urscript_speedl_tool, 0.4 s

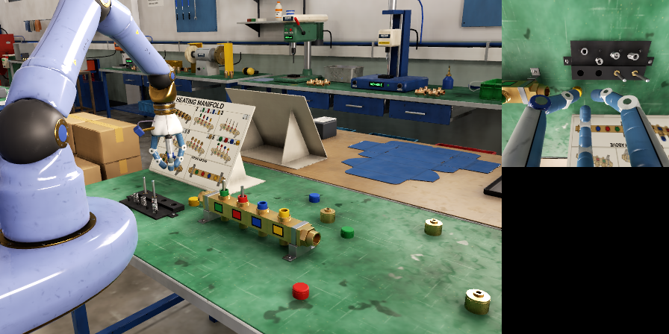R -243 372 1231, 1 100 0, -27 0 96, 21, tips 0 -19 146, 16 9 146, -16 9 146. Base. Camera 506, -1 30 95, 100 3 0

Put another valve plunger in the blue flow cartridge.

speedl(in_tool([0.107, 0.144, 0.044, 0.00, 0.03, -0.02]), a=5)
rq_move(218)
set_thumb([0.000, 0.000, 0.000])
set_index([0.000, 0.000, 0.000])
set_middle([0.000, 0.000, 0.000])
set_base([0.000, 0.000, 0.000])
